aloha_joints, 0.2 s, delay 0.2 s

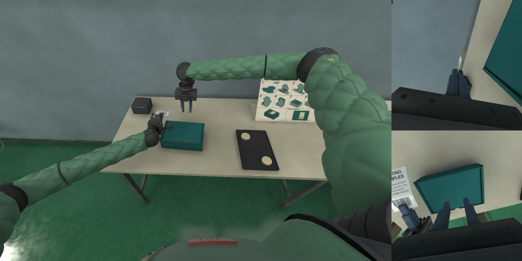R joints 87 35 -101 96 94 -80 78, 783 -103 996, -14 4 -99, -31 -95 1, 30. L joints 47 38 -77 109 -25 -51 -5, 824 40 948, 94 -28 -19, -19 6 -98, 0. Torso joints 796. Base. Head -12 48. Camera 143 -16 1553, 65 -14 -75, -21 -98 0
[0.819, 0.666, -1.342, 1.899, -0.437, -0.893, -0.079, 0.00, 1.522, 0.610, -1.757, 1.673, 1.639, -1.389, 1.364, 0.27, 0.796, 0.000, 0.000, 0.000, -0.211, 0.838]

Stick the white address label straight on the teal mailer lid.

[0.756, 0.585, -1.374, 1.968, -0.539, -1.018, -0.098, 0.00, 1.521, 0.610, -1.758, 1.672, 1.639, -1.389, 1.364, 0.27, 0.796, 0.000, 0.000, 0.000, -0.211, 0.838]
